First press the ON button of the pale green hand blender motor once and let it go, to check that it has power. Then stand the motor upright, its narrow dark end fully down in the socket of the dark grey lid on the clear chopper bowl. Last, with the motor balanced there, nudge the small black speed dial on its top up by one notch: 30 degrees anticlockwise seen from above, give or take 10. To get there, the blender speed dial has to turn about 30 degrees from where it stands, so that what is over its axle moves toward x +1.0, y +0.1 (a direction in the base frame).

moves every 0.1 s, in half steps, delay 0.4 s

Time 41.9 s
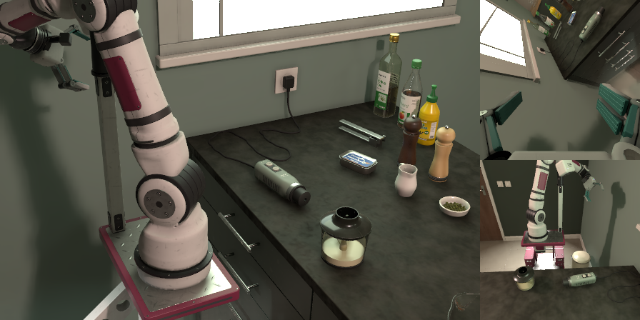C529 R406644626557560556485575436120e437581541

R577456440466540549500
R572460445470538548500
R556480473482542540500
R543512515493550527500
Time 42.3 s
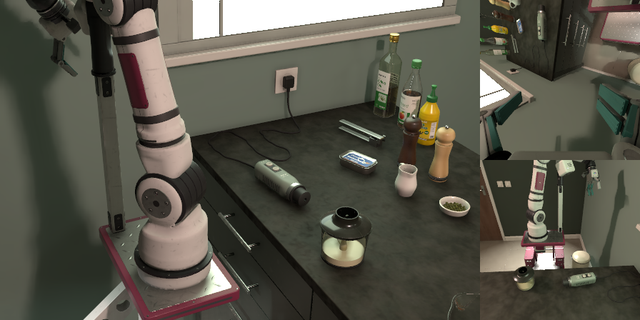C529 R412636623541585533428552454120e448579540

R537542553504558517500
R541562576511564511500
R549570582512566507500
R560574582515568506500e489506543
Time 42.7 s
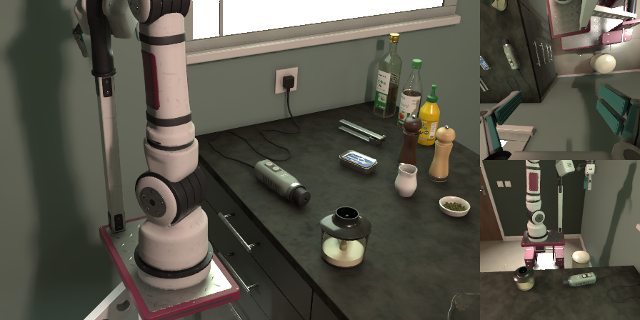C529 R427629614513599507404514474120e463577534

R567574574515568506500
R585582579518576509500
R590582572515572510500e509510549
R586572556515566510500e515510545
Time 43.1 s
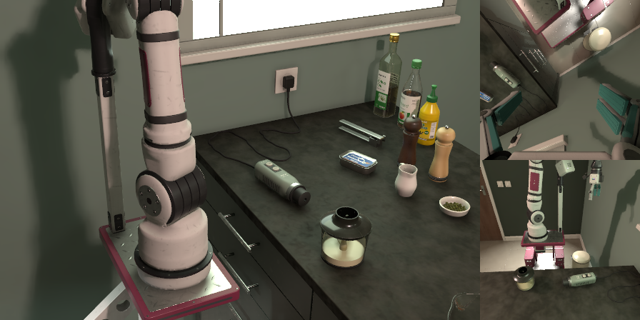C529 R437643631506600508404503527120e458578542

R595572548515564510500e518510542
R594570540514562508500e521510540
R596568534514562508500e525512540
R597566526513560510500e528512537
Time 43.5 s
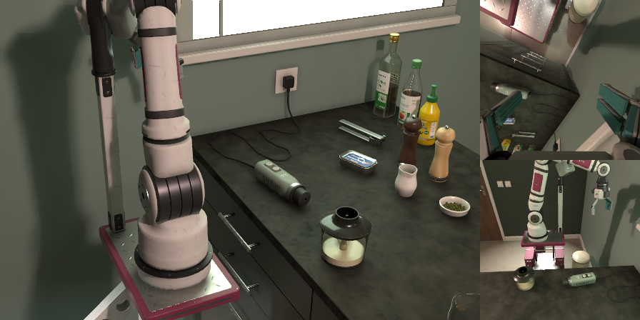C529 R454660647505599515431492572120e460580553

R599564516513560510500e532514534
R596560508513558510500e534512529
R594558503513554510500e536512527
R587552498513550510500e536512523
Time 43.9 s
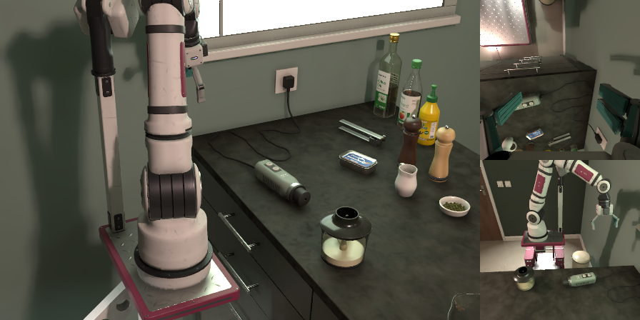C529 R472674655506598521467482593120e463582560

R585550493513550510500e537514521
R578546488512546509500e536514517
R572542486510542508500e537512515
R567536484510540506500e534510511
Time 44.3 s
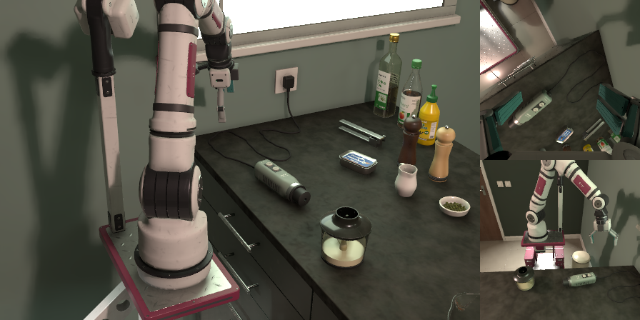C529 R494688658508596527512472595120e471585568

R561532483510536506500e531510508
R553530480509532506500e529510507
R548524482507528505500e526508506
R541518484507526505500e522508504
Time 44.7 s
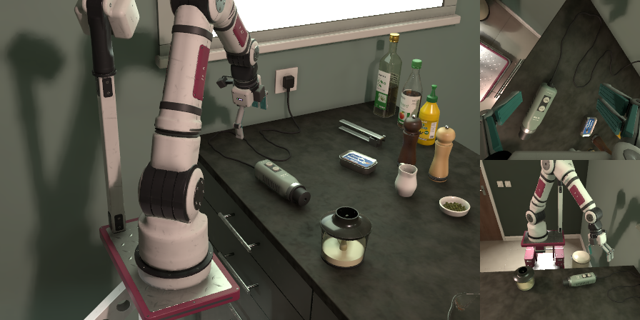C529 R511699657512594531547467582120e479588572

R535516484507522505500e521506502
R527514485506516502500e517504500
R520508488504512501500
R514506493504510501500
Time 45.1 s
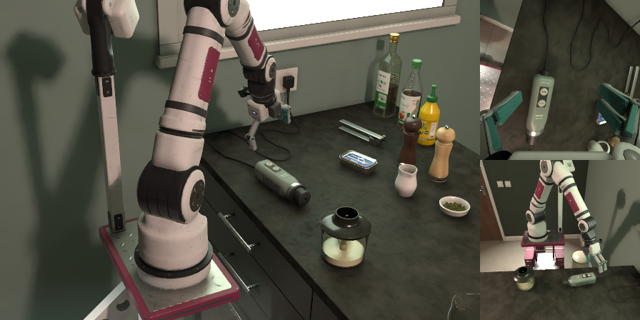C529 R525707653516593534569465563120e487591574

R507500494
hold
hold
hold
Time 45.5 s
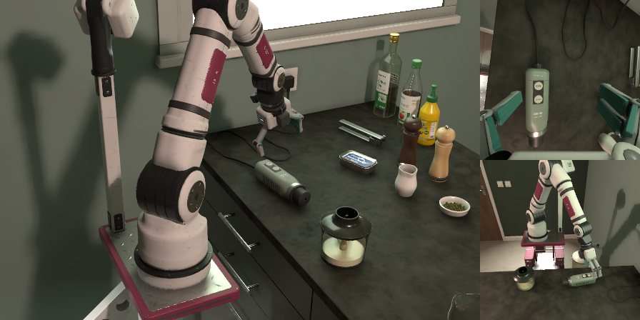C529 R530710651518592535577465553120e490591574

hold
hold
R499494497
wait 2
R499496497500500500495
R500498500
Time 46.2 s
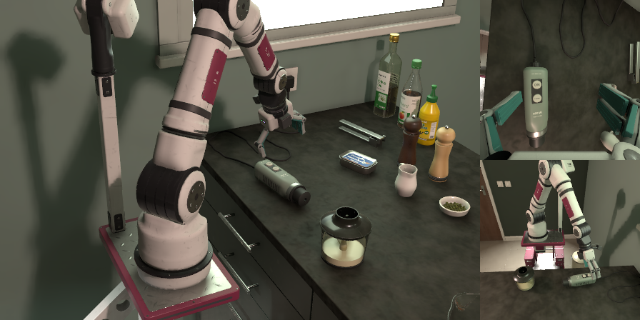C529 R531710650518592536578464551120e490591574

R501502503500500500492
R500506504
R500506504500500500494
R500504504
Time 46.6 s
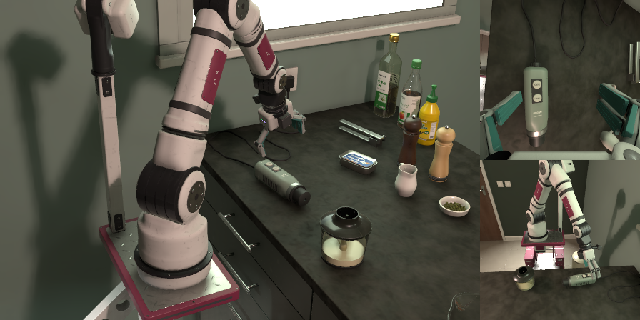C529 R531710650518592536578464551118e490591574

R500504504500500500495
R500506504
R500506504500500500495
R500504506
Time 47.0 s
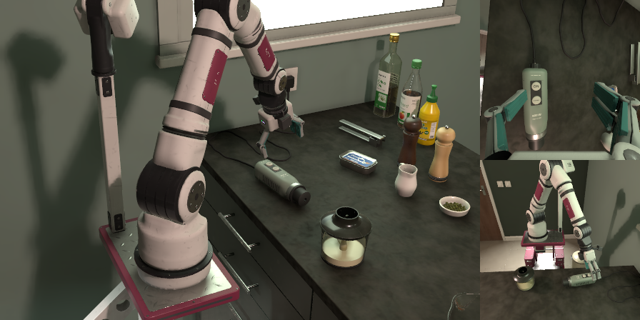C529 R531712652518592536578465552105e491593576

R500504506500500500495
R500506504
R499506504500500500496
R499504504
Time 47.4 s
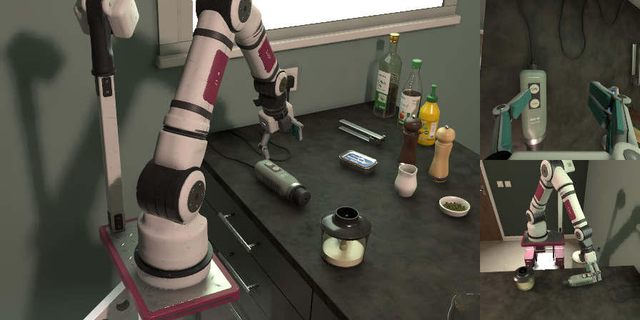C529 R532714653518592535578465552095e491594578

R500504504
R501506503
R500508500
R499508497
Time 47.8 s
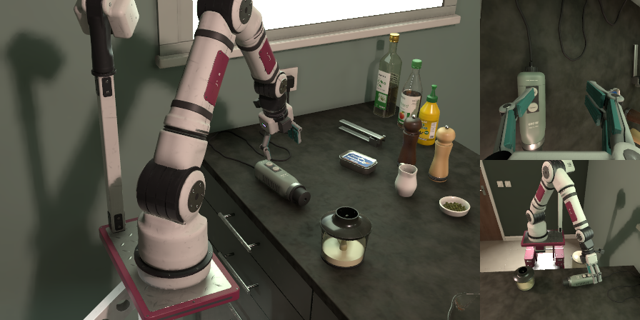C529 R532715655518592535578465552087e492595579

R498506495
R500504496
R499504497
R499504497
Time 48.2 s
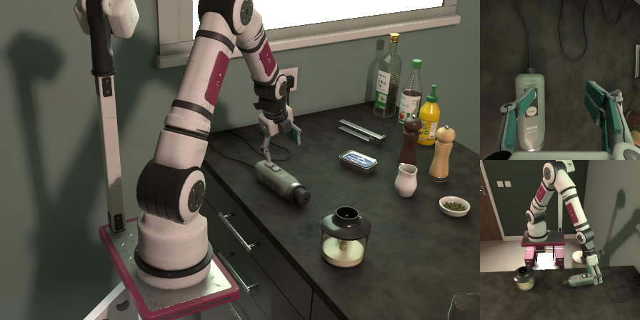C529 R532717656518592535578465552087e492596581

R498504495
R498506495
R500508496
R501496498
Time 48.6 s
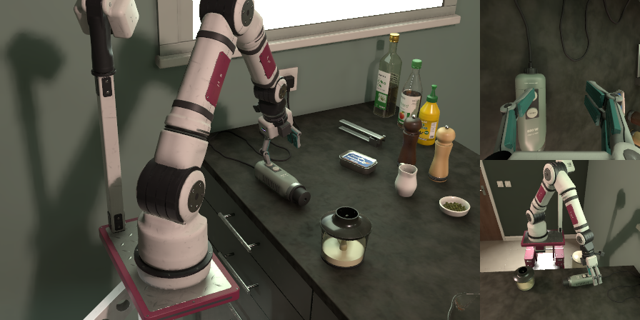C529 R532719655518592535578465552087e493597582

hold
hold
hold
hold
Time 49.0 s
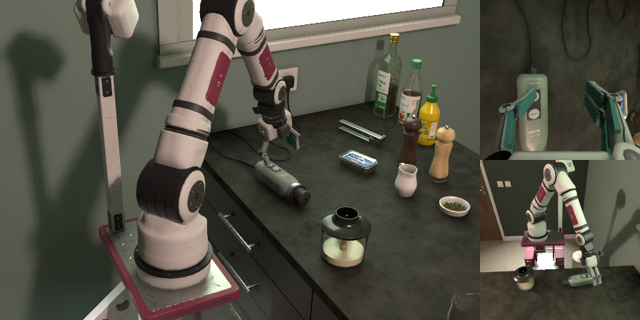C529 R531720655517592535578466552087e493597582

R501498498
R501492498
R500470496496500499500
R497454490488502497500
R493466484477504497500
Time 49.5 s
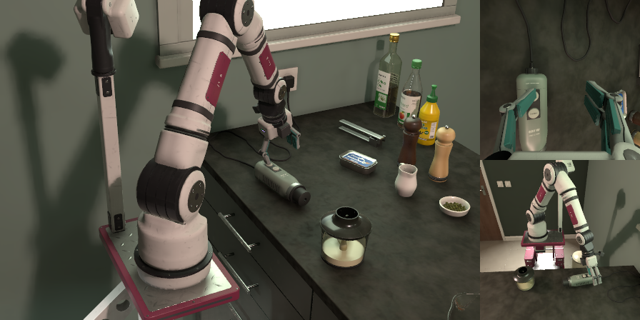C529 R531720655518592535578465552086e493597582

R493490480467506497500
R493506476462506498500
R491510475463506496500
R491512475461506495500
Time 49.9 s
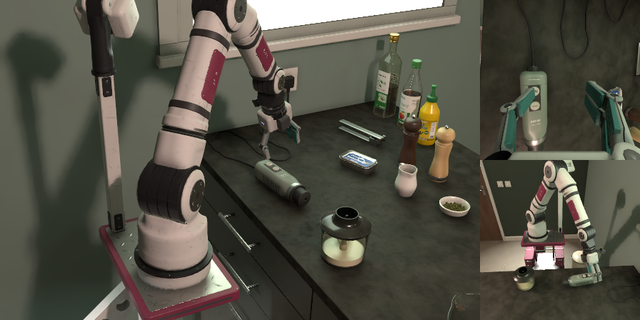C529 R531714654519594529579468553087e489595581

R490514477460506497500
R490514477462506498500
R492514477465506497500
R491512479468506498500
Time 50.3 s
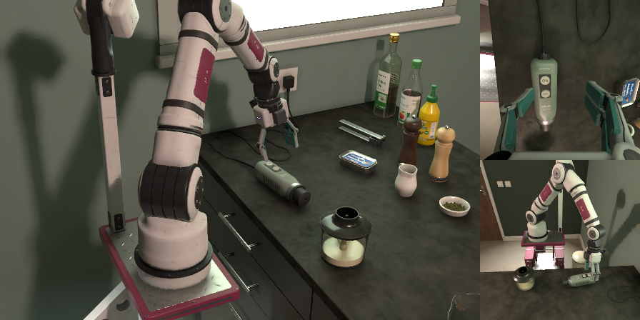C529 R529716648522598498581483557087e480600591

R494508483475504499500
R496502490486502499500
hold
hold
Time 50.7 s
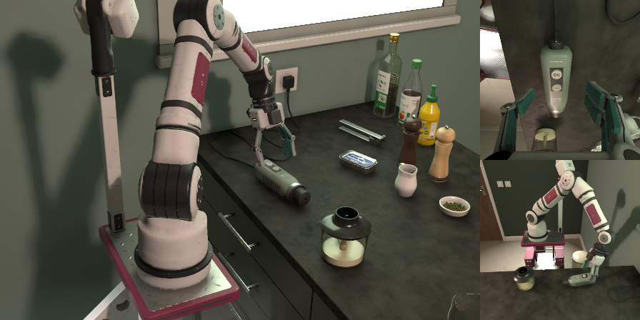C529 R527719644522594474583496556087e477607599

R504506495
R507518492500500500497
R509528488
R510532487502500501494
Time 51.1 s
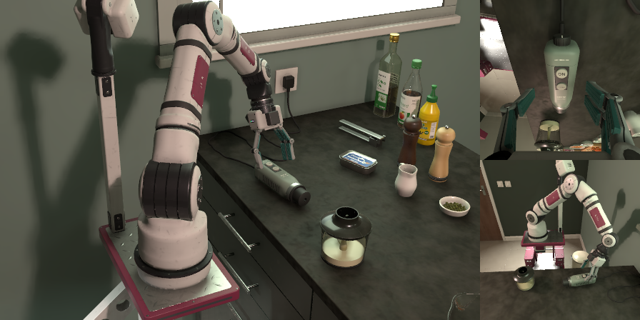C529 R526720643523591465584500555087e477612603

R508532486
R507530488
R504524489
R504516491
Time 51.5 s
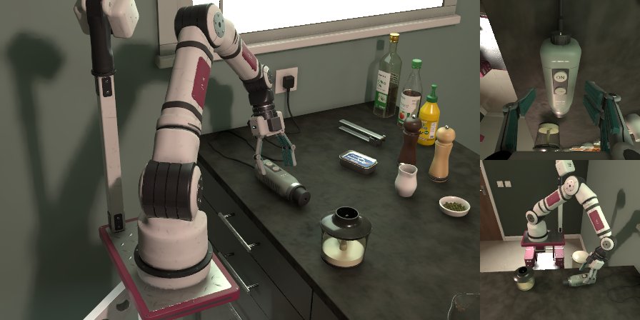C529 R528725641523591465584500555081e478614604

R502506494
R501500496500500500497
hold
R499496497500500500460
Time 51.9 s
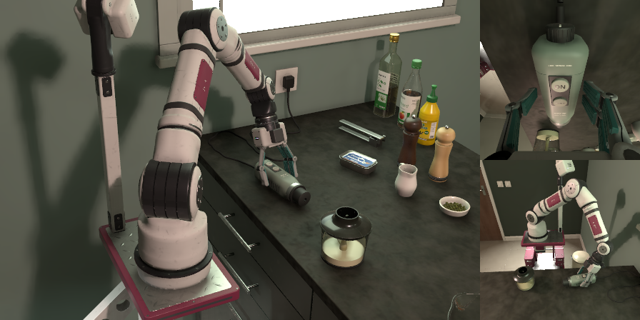C529 R529732639522591466584500555079e479617606

R499496497500500500460
R498496499500498500460
R501496498500498500490
R499496497500500500490
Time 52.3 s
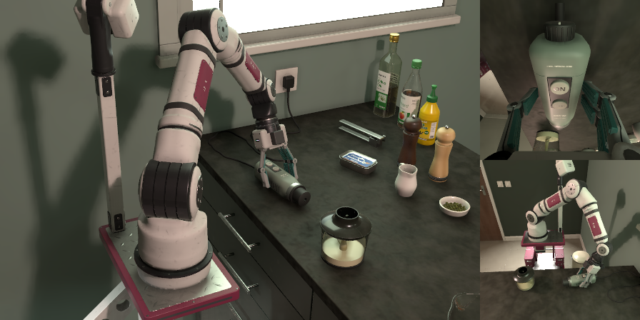C529 R530733639522591466584500555065e479617607

R499496497500500500490
hold
hold
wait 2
R501468498504500501500
